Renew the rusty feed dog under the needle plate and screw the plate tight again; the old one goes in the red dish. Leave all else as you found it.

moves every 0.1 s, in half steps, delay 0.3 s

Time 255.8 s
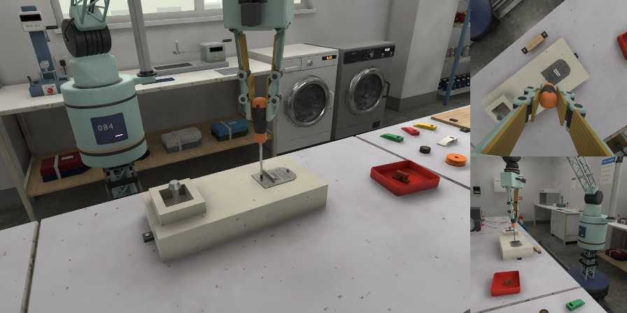C526 R512548414500600500593500464031e438411490

R500502500500582500500
R500502500500582500500
R500502500500582500500
R500502500500582500500
R500502500500582500500
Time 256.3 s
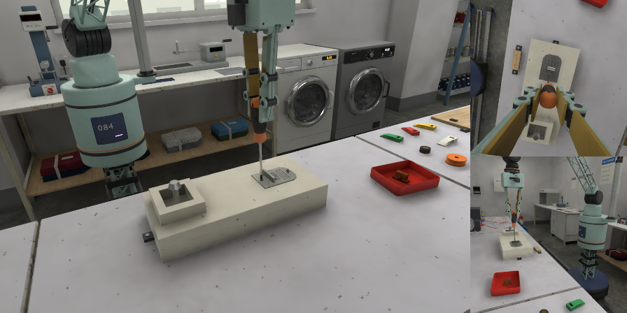C526 R512548414500600500542500409031e438411490

R500502500500582500500
R500502500500582500500
R500502500500582500500
R500502502500582500500
R500502500500582500500
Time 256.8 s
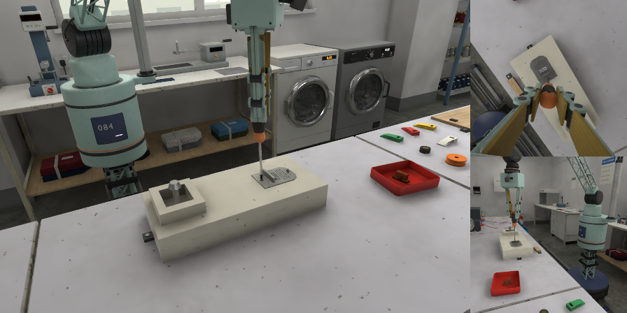C526 R512548415500600500468500405031e438411490

R500502500500582500500
R500502500500582500500
R500502500500582500500
R500502500500582500500
R500502500500584500500
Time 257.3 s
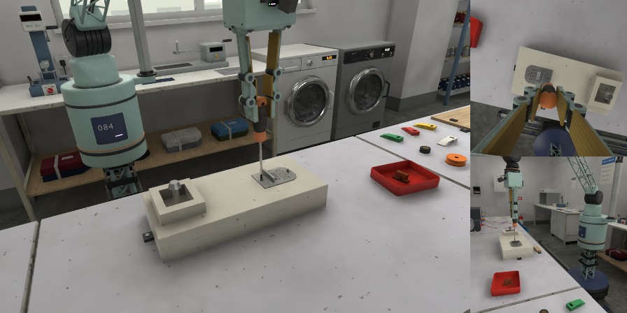C526 R511548415500600500411500454031e438411490

R500502500500584500500
R502502500500584500500
R500502502500584500500
R500502500500582500500
R500502500500554500500
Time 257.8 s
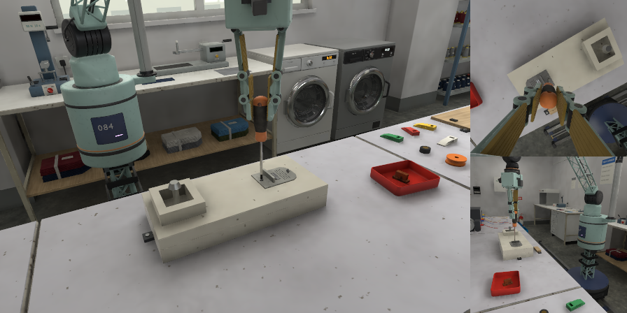C526 R512548415500600500404500528031e438411490

R500502500500524500500
hold
hold
R500494500
R500488500500502500500
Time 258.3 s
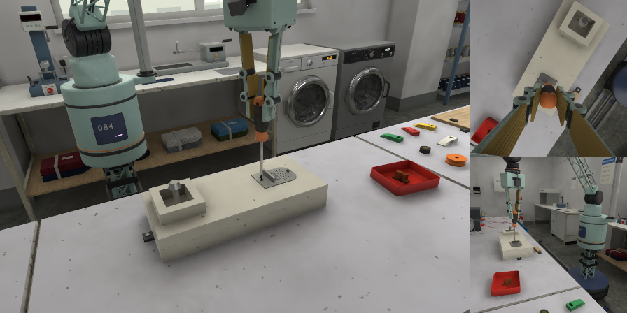C526 R512548415500600500426500568031e438411490

R500480500500496500500
R500472500500488500500
R504472501500480500500
R509484504500474500500
R522492512502468500500
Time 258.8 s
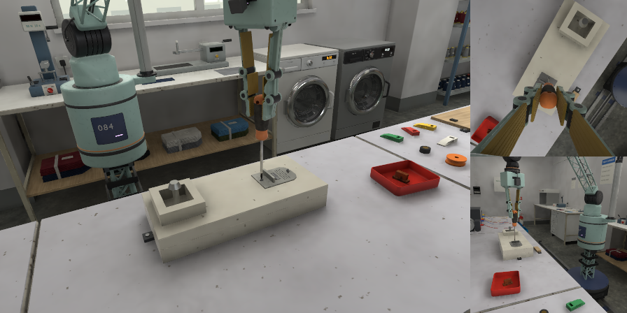C526 R512546415500600500425500566031e438410491

R535496518500466500500
R543502520500466500500
R543500522500466500500
R541500519500464500500
R541500519500466498500
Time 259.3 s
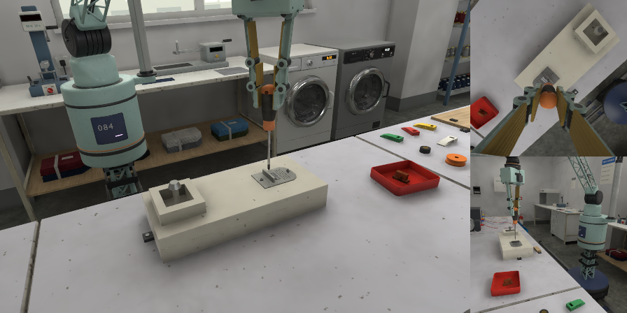C526 R516543417500600500411500546031e439410492

R532502516500468498500
R519504509500472498500
R509504504500480498500
R504502501500482498500
R502500500500460500500
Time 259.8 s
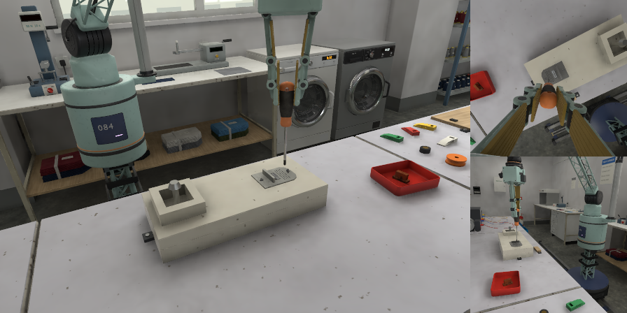C526 R527543422499600500401499513031e446414495

R502500500500434500500
R502500500500422500500
R502500500500420500500
R502500500500418500500
R502502500500418500500
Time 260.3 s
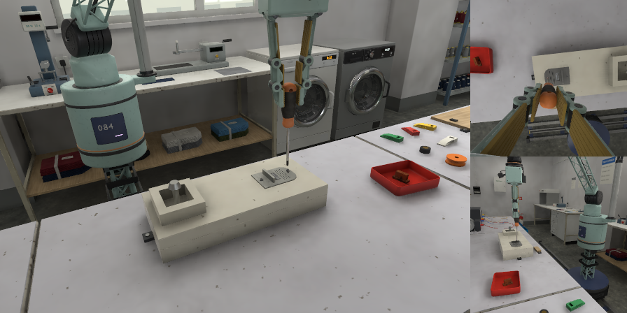C526 R528544423500600500404500474031e446414495

R502500500500420500500
R502500502500420500500
R502500502500418500500
R500502500500418500500
R500500498500418500500
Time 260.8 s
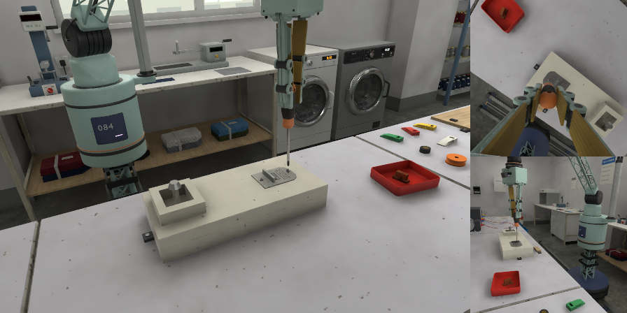C526 R529544423500600500448500415031e447414495

R500500500500418500500
R500500500500420500500
R500502500500420500500
R500500500500418500500
R500500500500418500500
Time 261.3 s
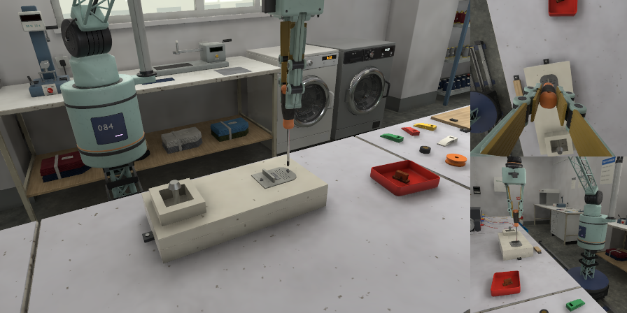C526 R529544423500600500522500402031e447415495

R500500500500418500500
R502502500500418500500
R502502500500418500500
R500500500500418500500
R500500500500418500500
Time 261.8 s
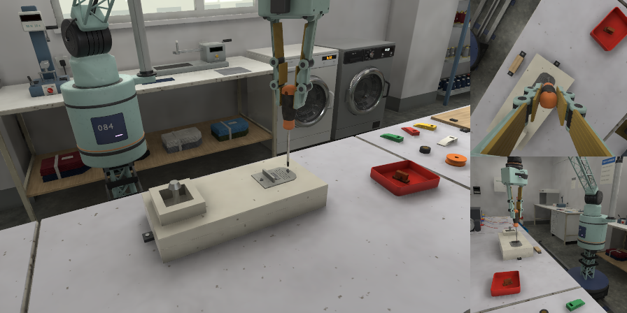C526 R529544423500600500583500445031e447415495

R500500502500420500500
R500500502500420500500
R500500500500418500500
R500500500502420500500
R500500500502446500500
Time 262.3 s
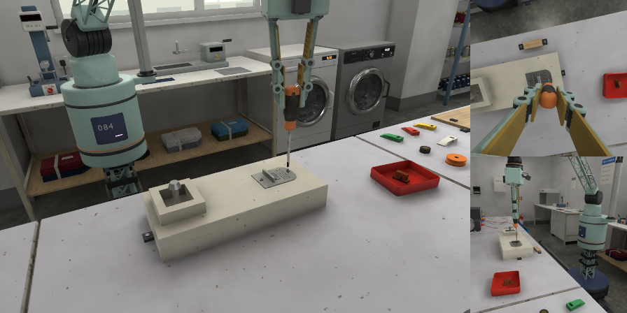C526 R529545423500600500598500517031e447415495

R500500500500478500500
R500500500
hold
hold
R500500500
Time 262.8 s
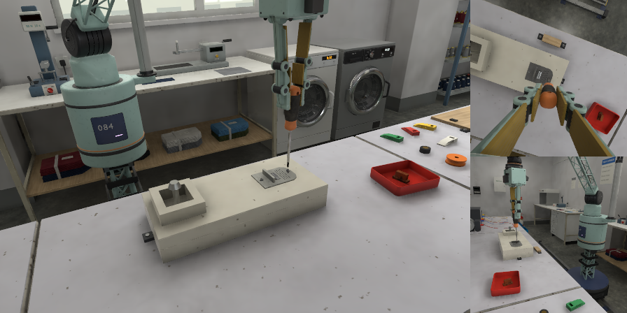C526 R529545423500600500579500561031e447415494

R500504500
R500506498
R500508498
R500508500500498500500
R500506500
R500504500
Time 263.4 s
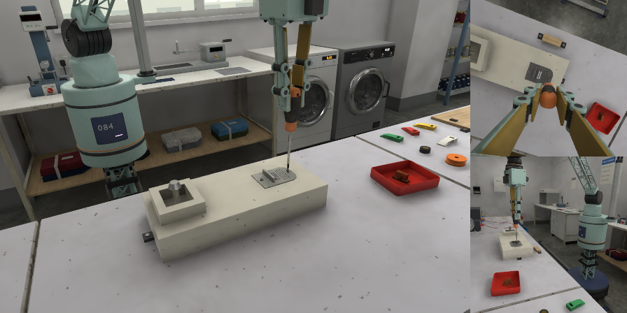C526 R529546423500600500579500561031e447415494

R500504500
hold
hold
R500502500500534500500
R500502500500570500500
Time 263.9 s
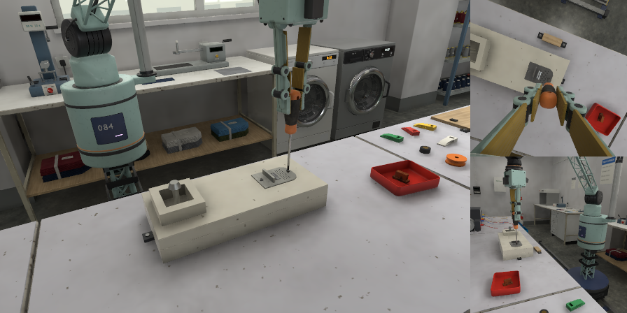C526 R529547423500600500579500561031e448416494

R500502500500584500500
R500502500500582500500
R500502500500582500500
R500502500500582500500
R500502500500582500500
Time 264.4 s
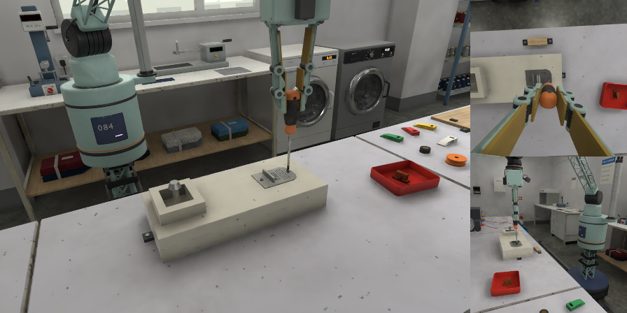C526 R529547423500600500598500518031e448416494

R500502500500582500500
R500502500500584500500
R500502500500582500500
R498502500500582500500
R498502500500582500500
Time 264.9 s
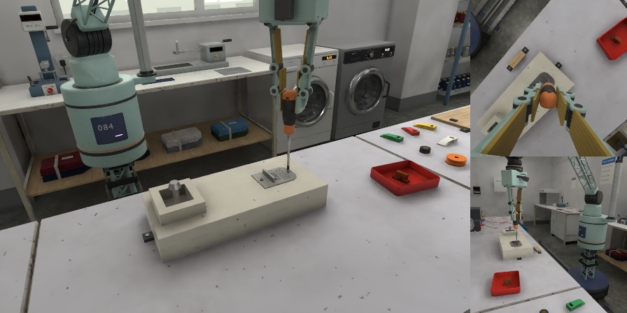C526 R529547423500600500583500444031e448416494

R500502498500584500500
R500502500500582500500
R500502500500582500500
R500502500500582500500
R500502500500584500500
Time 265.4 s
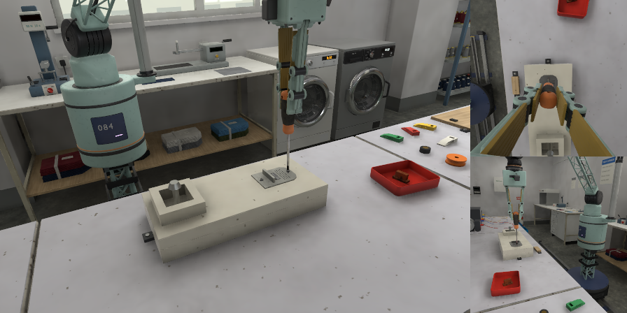C526 R529547423499600500520500402031e448416494

R500502500500584500500
R500502500498582500500
R500502500500582500500
R500502500500582500500
R500502500500582500500
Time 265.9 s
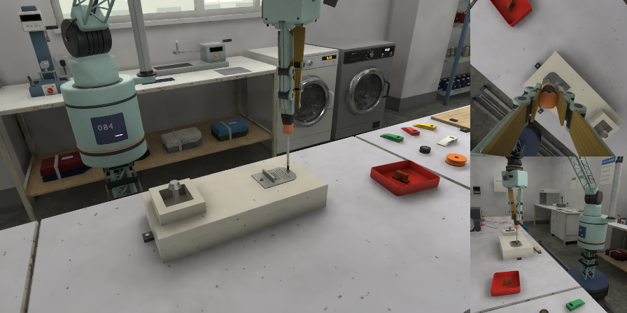C526 R529547423500600500446500416031e448416494

R500502500500582500500
R500502500500582500500
R500502500500584500500
R502502500500584500500
R500502500500582500500
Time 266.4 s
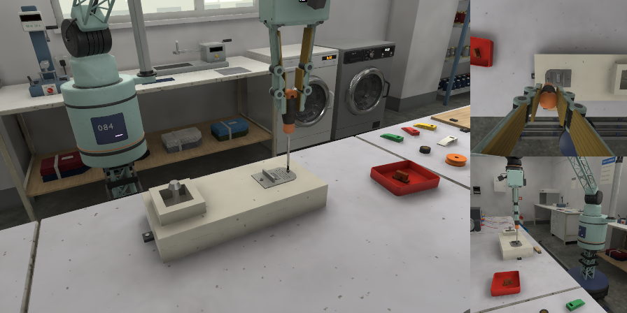C526 R529547423500600500403500477031e448416494

R500502500500582500500
R500502500500582500500
R500502500500582500500
R500502500500582500500
R502502500500584500500
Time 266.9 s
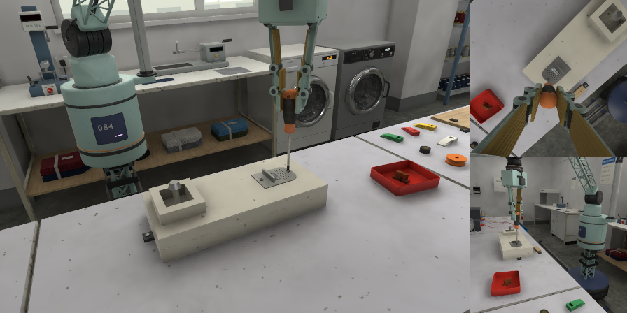C526 R529547423500600501415499552031e448416494

R502502500500584500500
R502502500500582500500
R500502498500582500500
R500502500498582500500
R500502500500582500500
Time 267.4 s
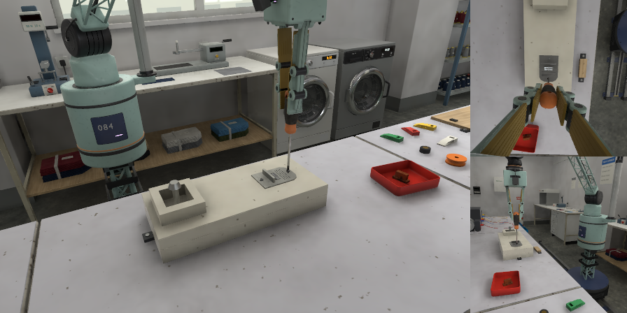C526 R529547423500600500468500595031e448416494

R500502498500572500500
R500502500500542500500
hold
hold
R500502500500500500500
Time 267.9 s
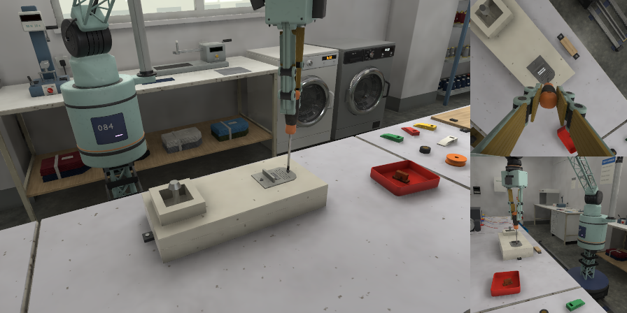C526 R529547423500600501544500590031e448416494

hold
hold
R500498500500484500500
R500496500500464500500
R500494500500442500500
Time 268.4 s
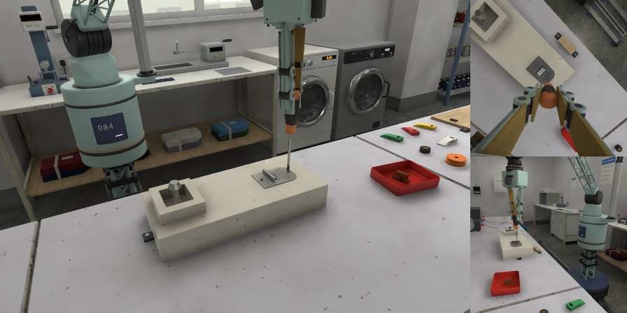C526 R529547423500600500546500589031e448416494

R500496500500428500500
R500498500500422500500
R500500500500420500500
R500500500500420500500
R500500500500418500500
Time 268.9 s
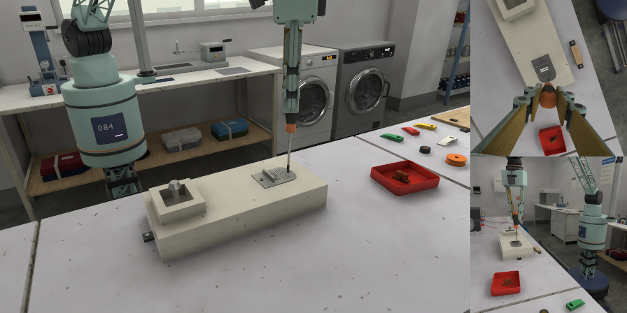C526 R529547423500600500502500600031e447415494

R500500500500418500500
R500498500500420500500
R500498500500420500500
R498500500500420500500
R498500500500420500500
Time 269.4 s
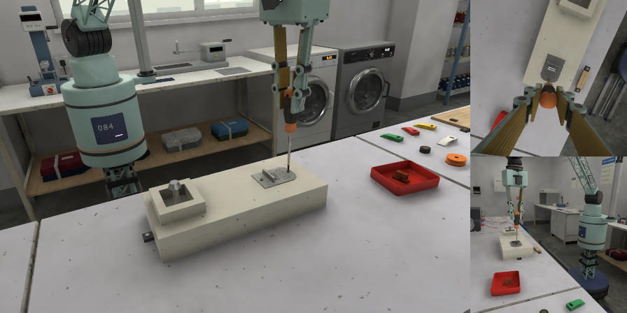C526 R529547423500600500433500574031e447415494

R500500500500418500500
R500498500500418500500
R500500500500418500500
R500500500500420500500
R500500500500420500500
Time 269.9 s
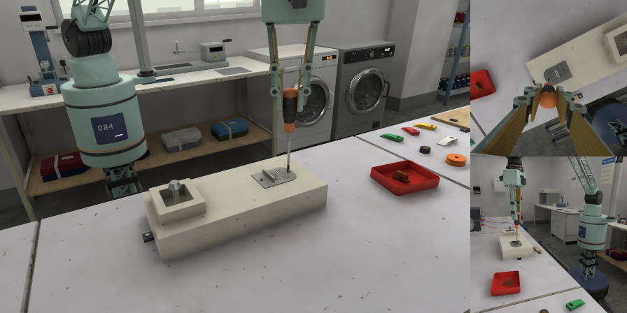C526 R529547423500600500400500507031e447415494

R500500500500420500500
R500498498500418500500
R500498498500418500500
R500500500500420500500
R500500500500420500500
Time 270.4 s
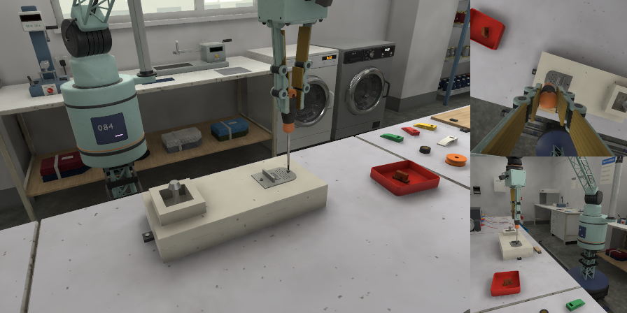C526 R529547423500600500422500437031e447415494

R500500500500418500500
R500500500500418500500
R500500500500420500500
R500500500500420500500
R500500500500420500500
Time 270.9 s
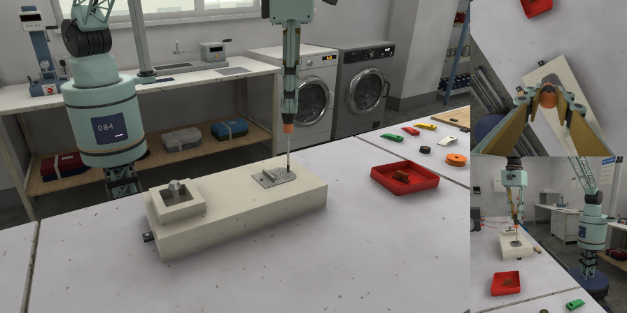C526 R529547423500600500487500401031e447415494

R502502500500418500500
R502502500500418500500
R500504500500418500500
R500504500500420500500
R500504500500420500500
